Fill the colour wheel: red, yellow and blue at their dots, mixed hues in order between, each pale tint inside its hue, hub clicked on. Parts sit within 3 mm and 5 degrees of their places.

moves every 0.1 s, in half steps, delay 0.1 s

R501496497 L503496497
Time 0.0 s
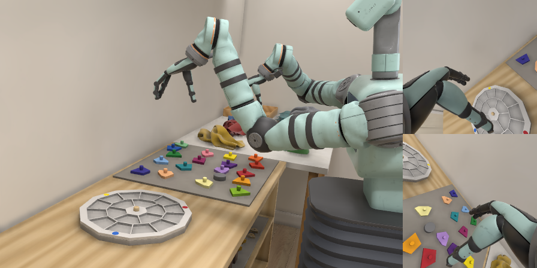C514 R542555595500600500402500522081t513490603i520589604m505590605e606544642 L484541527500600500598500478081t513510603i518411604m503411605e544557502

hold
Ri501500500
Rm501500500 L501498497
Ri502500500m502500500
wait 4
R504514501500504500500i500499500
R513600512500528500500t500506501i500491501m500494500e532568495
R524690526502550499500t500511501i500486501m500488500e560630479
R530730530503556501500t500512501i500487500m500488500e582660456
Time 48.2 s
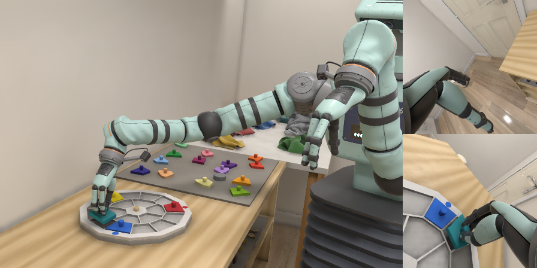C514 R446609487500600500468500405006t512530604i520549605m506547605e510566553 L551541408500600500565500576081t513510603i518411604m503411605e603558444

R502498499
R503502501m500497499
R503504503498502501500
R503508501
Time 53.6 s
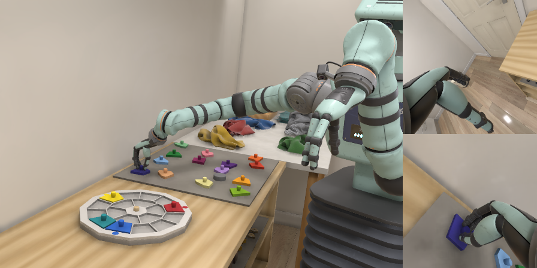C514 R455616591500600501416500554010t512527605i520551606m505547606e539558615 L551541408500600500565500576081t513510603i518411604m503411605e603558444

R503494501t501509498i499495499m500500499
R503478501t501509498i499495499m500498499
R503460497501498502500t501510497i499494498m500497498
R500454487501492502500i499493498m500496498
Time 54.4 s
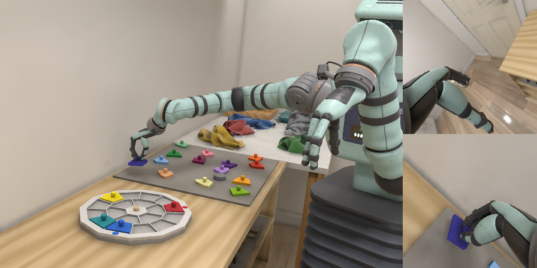C514 R453605585499600501409499542006t512530604i521550606m505548604e538553615 L551541408500600500565500576081t513510603i518411604m503411605e603558444

R479486399500438500500t502512496i498491497m500496499
R484492395498434501500t503514495m500496498
R491494395498434501500
R497494395498434501500
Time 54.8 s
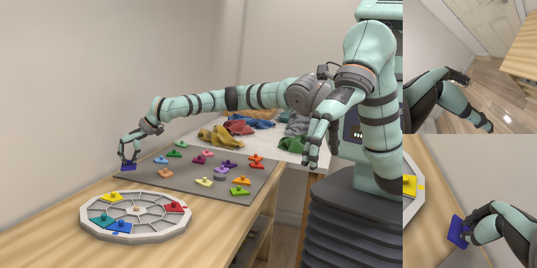C514 R448602561500600501400500494005t512531604i521550606m505548604e531552609 L551541408500600500565500576081t513510603i518411604m503411605e603558444

R501494396498434501500
R506496396498434501500
R510496397497434499500
R517496398497434499500t502512496i497490496
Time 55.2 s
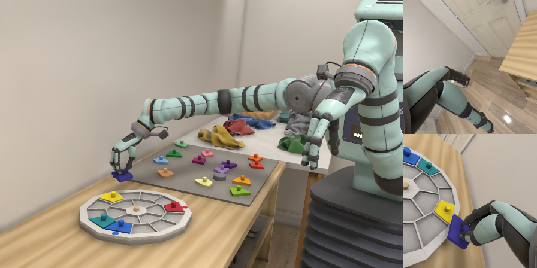C514 R448602538499600501415500447005t513531604i521550606m505547604e524554601 L551541408500600500565500576081t513510603i518411604m503411605e603558444

R523496398498434501500
R530496400498434501500
R535496401497432499500
R541496401499432498500
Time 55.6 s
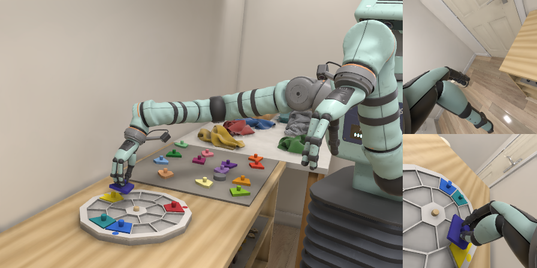C514 R453602516499600500451500413005t512531604i520550606m505547604e517559589 L551541408500600500565500576081t513510603i518411604m503411605e603558444

R545496399500434500500
R552498401498436501500
R556504406497436499500
R551512423500446500500
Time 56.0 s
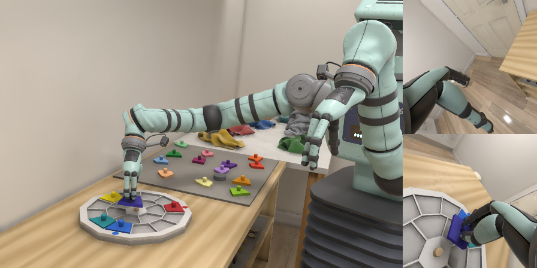C514 R463603495500600499499499400005t512531604i520550606m505547604e512564572 L551541408500600500565500576081t513510603i518411604m503411605e603558444

R544520438500458500500
R534526458500470500500
R521524476500482500500
R511514490500492500500m500497499
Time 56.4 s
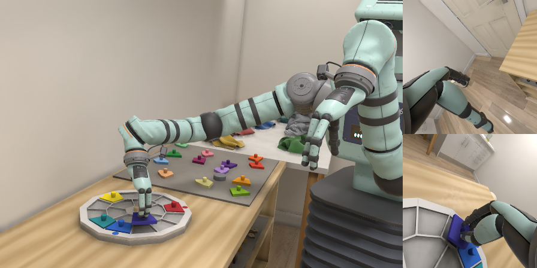C514 R470607483500600500527500404005t512531604i520550606m505547604e511567558 L551541408500600500565500576081t513510603i518411604m503411605e602558444

hold
hold
hold
R501500502497508497500
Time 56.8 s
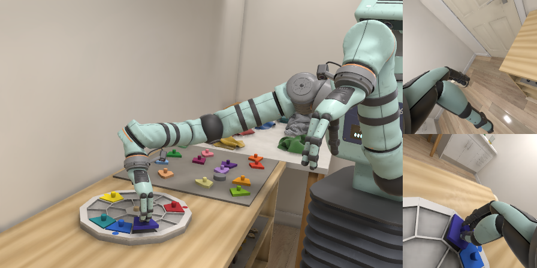C514 R472610482500600500531500405006t512531604i520550606m505547604e511568557 L551541408500600500565500576081t513510603i518411604m503411605e602558444

R499506503495516493500
R499510503498512494500
R501510502
R504508501
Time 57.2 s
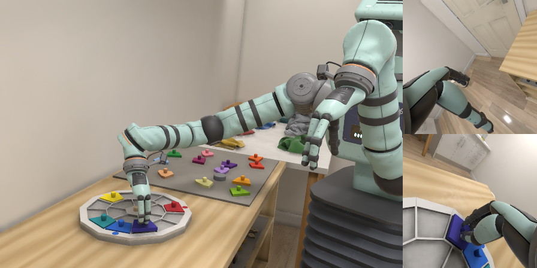C514 R471611482504600498523497403006t512531604i520550606m505547604e512570557 L551541408500600500565500576081t513510603i518411604m503411605e602558444

R504506501
R503504501
hold
R502498499
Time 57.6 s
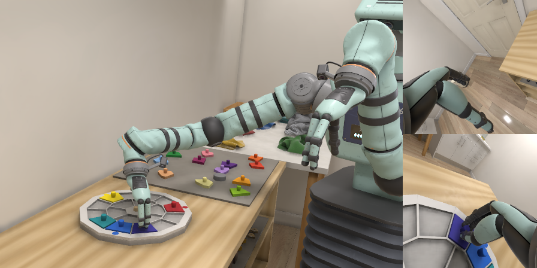C514 R471614482504600498523497403006t512531604i520550606m505547604e512571557 L551541408500600500565500576081t513510603i518411604m503411605e602558444

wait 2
Rt502510497i499492497m500498500
R504496501t501503499i500497499m500499500
R504494501t500499500i500501500m500501500
R503494501t500499500i499501500
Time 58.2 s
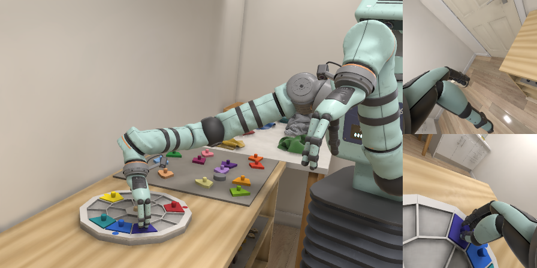C514 R471614482504600498523497403006t512530604i521550606m505548605e513571557 L551541408500600500565500576081t513510603i518411604m503411605e602558444

R503494501t500498500i499502500m500502500
R503492501t500498500i499502500m500503500
R503478501t500494500i500506500m500507500
R503464503t500492500i500507499m500509500
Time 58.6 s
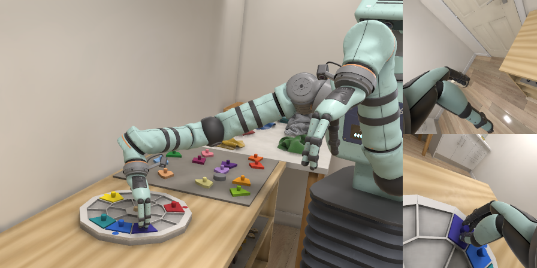C514 R471613482504600498523497403011t512528605i520552606m505550605e512570557 L551541408500600500565500576081t513510603i518411604m503411605e602558444

R503460516501508502500t500494500
R506460536501516502500i500502500m500504501
R508464565501526502500e512492576
R509470590503536501500
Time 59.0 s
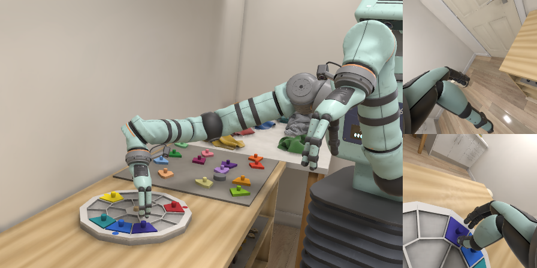C514 R471606486502600498517498402025t512521605i520559605m505558605e512567564 L550542408500600500565500576081t513510603i518411604m503411605e602558444

R509480616502544499500
R512490631500550500500
R513494638501550502500e560468623
R513496640503546501500e570472609
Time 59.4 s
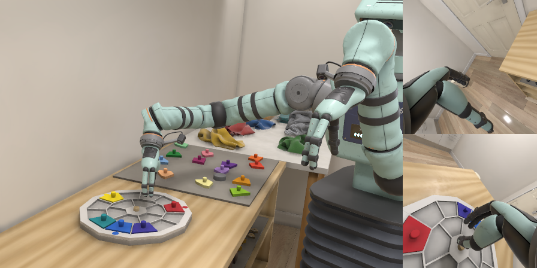C514 R472602510500600498485498401026t512521605i520559606m505559605e519562590 L550541408500600500565500576081t513510603i518411604m503411605e603558444

R511498640502544499500e576478594
R509498639502540499500e582486581
R510500641502538499500
R512500642502536499500
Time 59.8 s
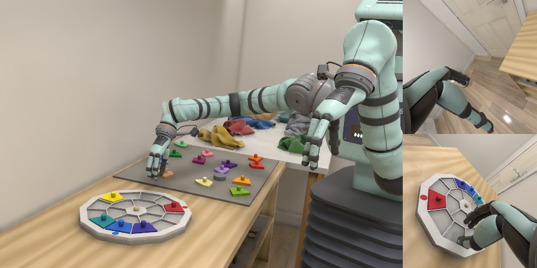C514 R474602540499600499454498411026t512520605i520559606m505559605e537557612 L551541408500600500565500576081t513510603i518411604m503411605e603558444

R510498643502532499500
R510498643502528499500
R510500643502526499500
R510500643502524499500
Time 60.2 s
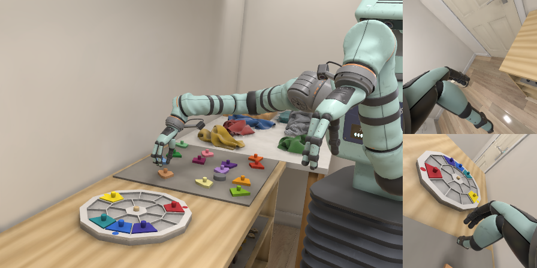C514 R476602570499600499434498425026t512520605i520559606m505559605e555557624 L551541408500600500565500576081t513510603i518411604m503411605e603558444

R511498645502520499500
R511498645502516499500e537506508
R511500645502512499500
R513502644502510499500
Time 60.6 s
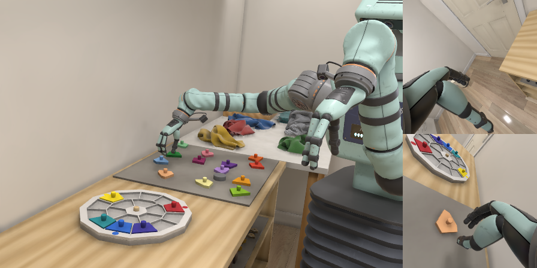C514 R478601601499600499423499436026t512520605i520559606m505559605e566557627 L551541408500600500565500576081t513510603i518411604m503411605e603558444

R512502642502508499500
R511506640
R511518621
R511528596
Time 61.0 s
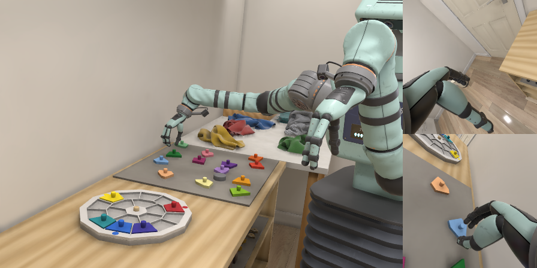C514 R479602628500600499420499440026t512520605i520559606m505559605e566557627 L551541408500600500565500576081t513510603i518411604m503411605e603558444

R509534567
R508532540
R507520519
hold
